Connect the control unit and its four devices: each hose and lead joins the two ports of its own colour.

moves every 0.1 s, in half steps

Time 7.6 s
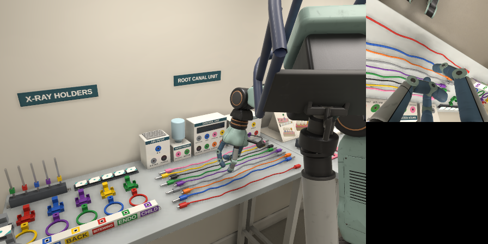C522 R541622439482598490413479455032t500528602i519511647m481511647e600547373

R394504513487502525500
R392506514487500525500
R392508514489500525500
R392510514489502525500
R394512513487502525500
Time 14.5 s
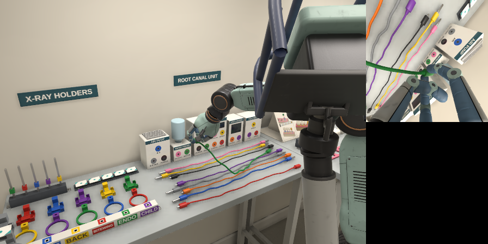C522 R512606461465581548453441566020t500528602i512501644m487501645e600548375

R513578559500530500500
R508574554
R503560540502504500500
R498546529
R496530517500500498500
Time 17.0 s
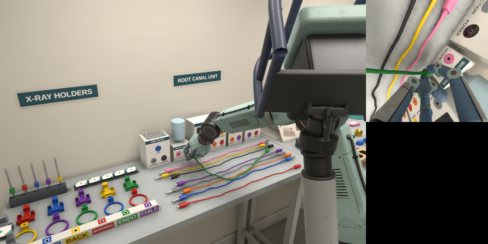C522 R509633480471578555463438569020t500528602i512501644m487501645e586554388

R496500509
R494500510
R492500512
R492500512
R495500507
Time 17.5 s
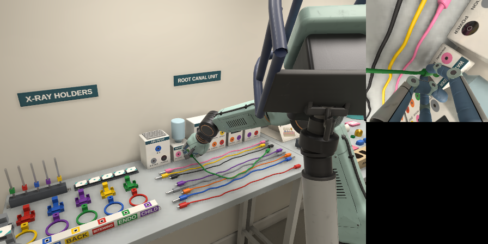C522 R507633483471578555463438569020t500528602i512499643m487499644e584555390

R497500505
hold
hold
R496502509
R493502514
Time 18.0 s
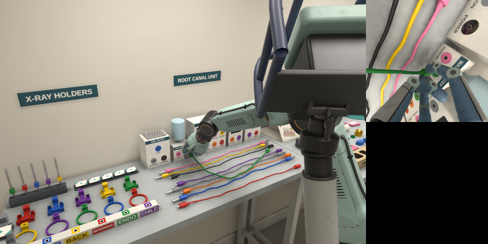C522 R507633484471578555464438569020t500528602i512497643m487497643e583556391

R491500516
R491502514
R492500512
hold
R498502502
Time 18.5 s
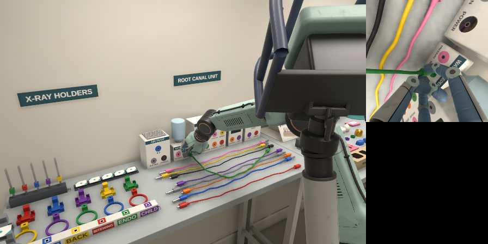C522 R506633486471578555463438569021t500528602i512495642m487495642e582557392

R502504498
R502504498
hold
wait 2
Rt500500499i502503499m499503499
Ri509506499m491506499
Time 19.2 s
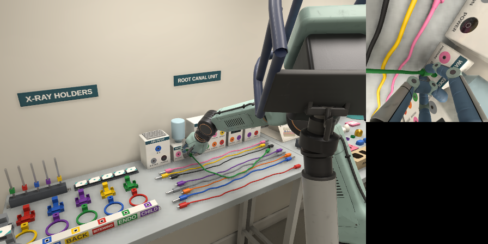C522 R506633485471578555464438569021t500528602i513497642m487497643e582556392

Ri509506499m491506499
Rt500500501i509505498m490505498
Ri505507502m495507502
Ri500506504m501506504
Ri496505504m504505504
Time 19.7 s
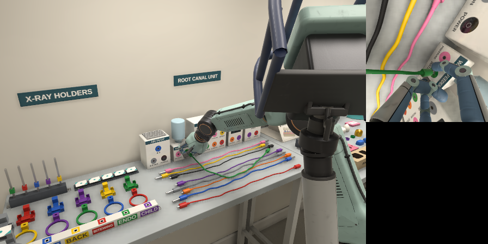C522 R506633485471578555464438569035t500528602i523507643m477507644e582556392

Ri496503503m504503502
Rm503501501
Rm502501501
Ri499500501
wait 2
R503500493
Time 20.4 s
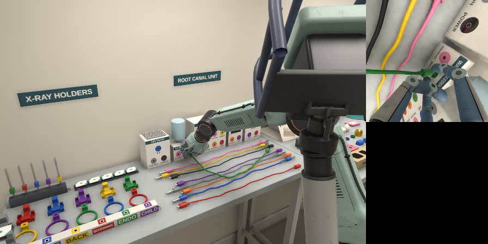C522 R506633485471578555464438569031t500528602i518510647m482510647e582556392

R507502486
R514504478
R517504476500500498500
R512502481
R506502488
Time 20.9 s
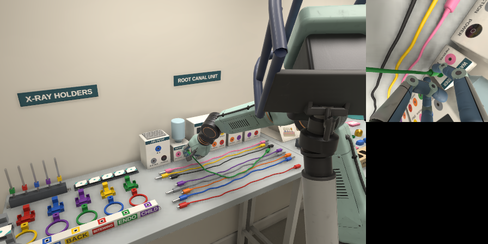C522 R509634480471578555463438569031t500528602i518510647m482510647e585554388

hold
hold
hold
Ri492496499m507496499
hold
Ri492496499m507496499
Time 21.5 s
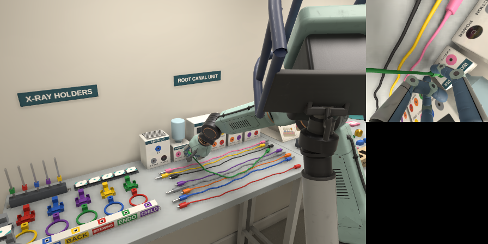C522 R509634480471579555463438569026t500528602i515508647m485509646e586554388

Ri492495497m508496498
Ri491495497m508495498
Ri491495496m508495497
Ri491495496m509496497
Rm510496496
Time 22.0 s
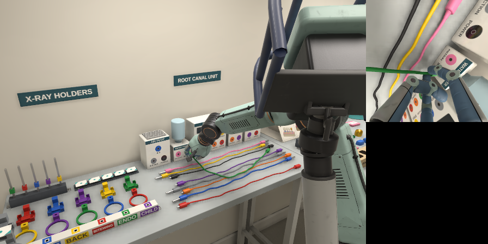C522 R509634480471579555463438569017t500528602i510504646m491504646e586554388

Rt500500499
Rt500500497
Rt500499497i490497495
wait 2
R500498500498500500500
R497496505
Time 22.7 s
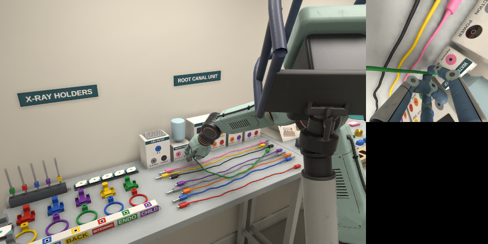C522 R509634480471579554463438570016t500527599i510504647m491504646e586554388

R496496509
R494496512
R491496514
R489498517498500502500t500501501
R490500521493498514500t500500499i491505497m508504498
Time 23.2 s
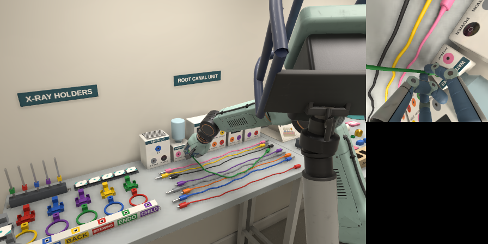C522 R508633482471579553463439570016t500527600i510496644m492496644e584555390

R489498523488498521500i491507499m507507500
R487496525499500504500i493510500m507510501
R482496529513500483500i490508499m509508499
R479498527519502473500i489507498
R483496524518502478500
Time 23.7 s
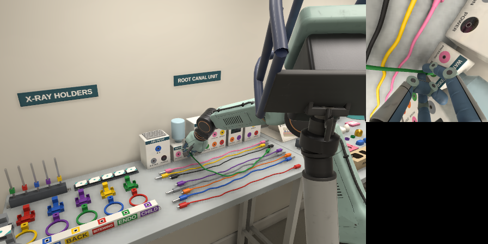C522 R506633486474580554460440569020t500527598i510491642m491491642e581557393

R485498526505500497500
R486500530495500513500t500501502
R490500527495500515500t500501503
R489502523t500501502
R488502521501500506500t500500499
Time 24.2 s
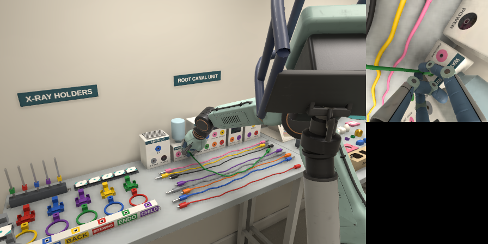C522 R505632488473580553462440570027t500528601i510484639m491484639e580558394

R488502521503500503500m507512502
Rt500499498i494510502m506510502
hold
R491502516
R499502504
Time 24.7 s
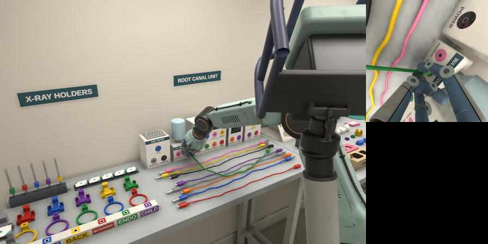C522 R505632488472580553462440570030t500527599i510482638m491482638e580558394

R506502490
R505502493t500501502i493510502
R500502500t500501503i492505499m508505499
Rt500501502i491503497m509502497
R499500504t500500498i490503497
Ri508504502m490505504
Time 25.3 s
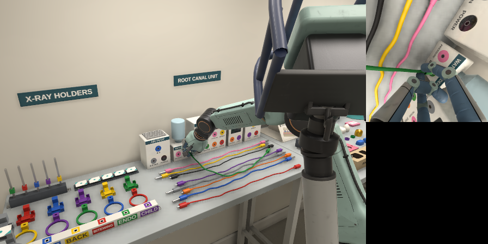C522 R506632486472579554463439570022t500528601i510489642m491489641e582557393

Rt500499498i506503500m494503500
Ri506504500m494503500
Rt500500501i505504500m494504500
Ri508505501m491505502
Rt500500501i506510504m493511504
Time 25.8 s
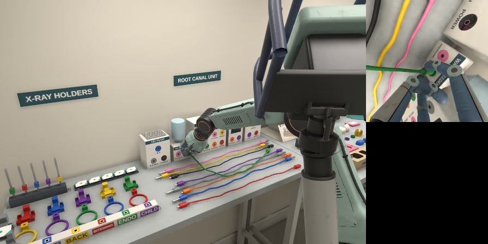C522 R506632487471579554463439570028t500528599i518494642m481494643e582557393

Rt500500502i502512504m498512504
Ri499511503m502511502
Ri498508502m503507501
Rt500500498i498505501m502504501
Rm501503500
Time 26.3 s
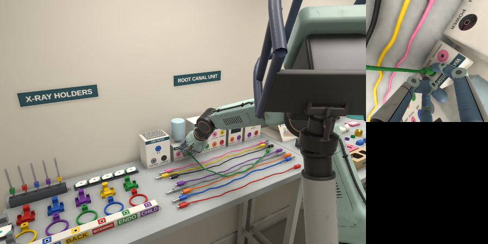C522 R506632487471579554463439570030t500528601i519509646m481509646e582557393

hold
Rm500501500
R502498500
R511486493500502500500t500500501
R524474490500506500500
R545466492500514500500t500500502
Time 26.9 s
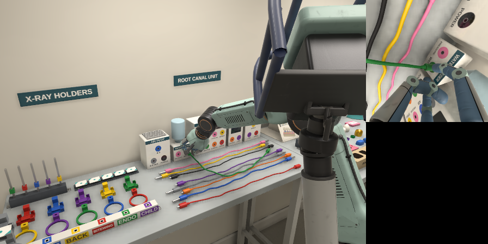C522 R508630485472579555464439570031t500528600i518510647m481510647e584555391

R565466498500524500500
R583474504500532500500t500501502
R594480510500536500500
R598486515498536500500
R600492517498536498500
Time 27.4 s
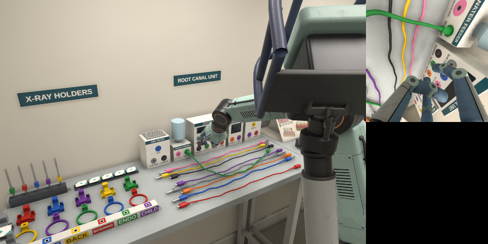C522 R531623487488579560486439578031t500529602i518510647m481510647e592551383

R600494518500536498500
R599496521500536498500
R599498523500536498500
R599502523500536498500
R599504523500538500500
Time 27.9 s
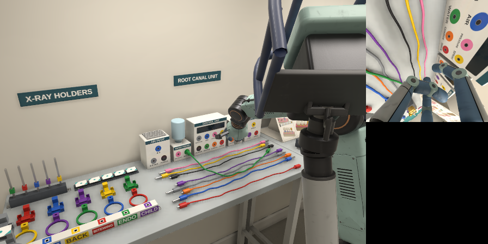C522 R559622492509580560512440579031t500529602i518510647m481510647e595550381

R600506525500538500500
R598510525500536498500
R596512526500536498500
R588514525500534500500
R575516522500528500500
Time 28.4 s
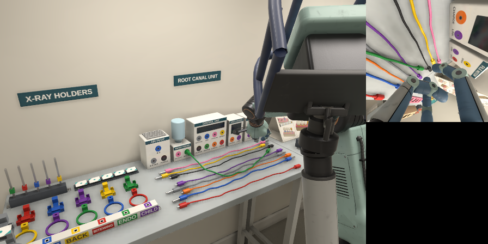C522 R584624498526580554536440572031t500529602i518510647m481510647e595551385

R559520516500522498500
R539520510500514498500
R522518507502508498500
R511514504
R504508501500500500500
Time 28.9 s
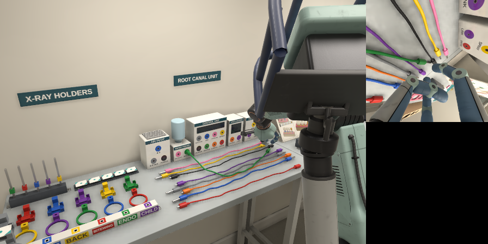C522 R597630501535580549546440565031t500529602i518510647m481510647e594553389

R500504500
hold
hold
hold
R502518500
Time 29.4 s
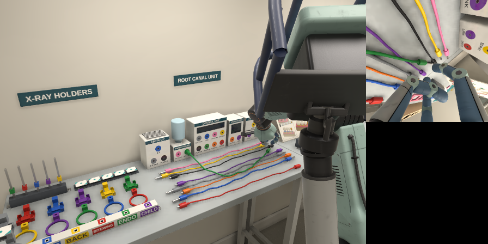C522 R597630501534580549546440566031t500529602i518510647m481510647e594553389

R502538502
R501544504
R500538502
R500528500502498500500
R500518500
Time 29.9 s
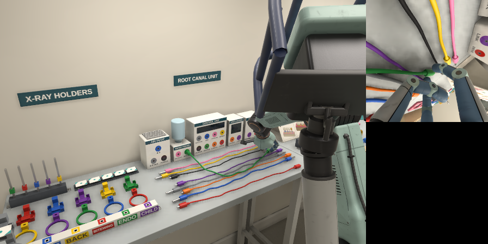C522 R597640501534580550545440566031t500529602i518510647m481510647e593554393

R500510500500500500500
hold
R500502500
hold
hold
hold
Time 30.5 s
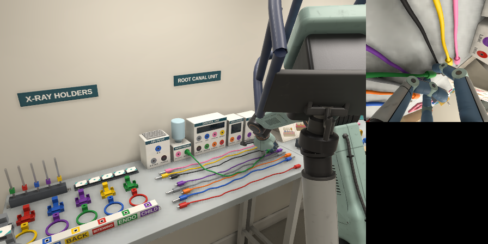C522 R597641502534580550545440566031t500529602i518510647m481510647e593554393

Ri491496500m508495500
Ri484491494m516491494
Ri483491493m517491493
Ri481489488m519490489
Ri480491487m521492487
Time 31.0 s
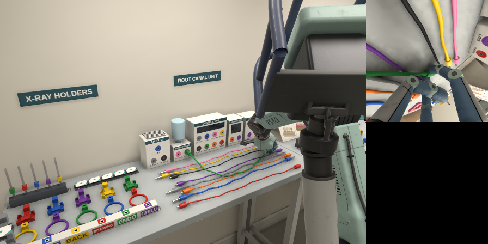C522 R597641502534580550545440566021t500529602i512504646m487504646e593554393

hold
Ri480495489m520495489
Rm520496489
hold
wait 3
R500492498
